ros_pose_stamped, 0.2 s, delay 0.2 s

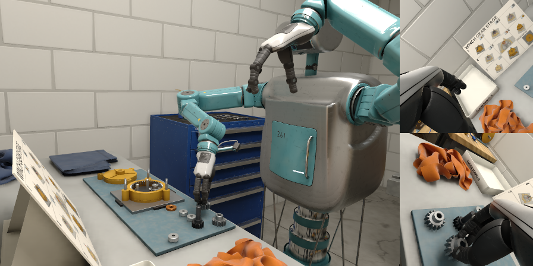R 461 -24 870, 0 0 -100, 74 68 0, 14, tips 15 33 125, 22 62 126, 4 62 126. L 446 220 1212, 0 0 -100, -100 0 0, 96, tips 15 12 123, 21 -106 124, 4 -106 125. Base. Camera 903 709 1226, -49 -85 -18, -87 49 4
right_pose: {position: {x: 0.4611, y: -0.0240, z: 0.8699}, orientation: {x: 0.403, y: 0.915, z: 0.002, w: 0.000}}
right_gripper: {position: 0.0141}
right_thumb: {thumb_x: 0.0152, thumb_y: 0.0327, thumb_z: 0.1246}
right_index: {index_x: 0.0215, index_y: 0.0619, index_z: 0.1257}
right_middle: {middle_x: 0.0038, middle_y: 0.0616, middle_z: 0.1258}
left_pose: {position: {x: 0.4463, y: 0.2196, z: 1.2122}, orientation: {x: 0.707, y: -0.707, z: 0.000, w: 0.000}}
left_gripper: {position: 0.0960}
left_thumb: {thumb_x: 0.0152, thumb_y: 0.0120, thumb_z: 0.1231}
left_index: {index_x: 0.0212, index_y: -0.1057, index_z: 0.1242}
left_middle: {middle_x: 0.0041, middle_y: -0.1062, middle_z: 0.1253}
base: {forward: 0.0000, left: 0.0000, turn_left: 0.000}

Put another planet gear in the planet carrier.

right_pose: {position: {x: 0.4803, y: -0.0683, z: 0.9366}, orientation: {x: 0.399, y: 0.917, z: 0.001, w: -0.002}}
right_gripper: {position: 0.0002}
right_thumb: {thumb_x: 0.0162, thumb_y: 0.0466, thumb_z: 0.1206}
right_index: {index_x: 0.0205, index_y: 0.0529, index_z: 0.1227}
right_middle: {middle_x: 0.0038, middle_y: 0.0566, middle_z: 0.1238}
left_pose: {position: {x: 0.4458, y: 0.2195, z: 1.2125}, orientation: {x: 0.707, y: -0.707, z: 0.000, w: 0.000}}
base: {forward: -0.0001, left: -0.0001, turn_left: 0.000}
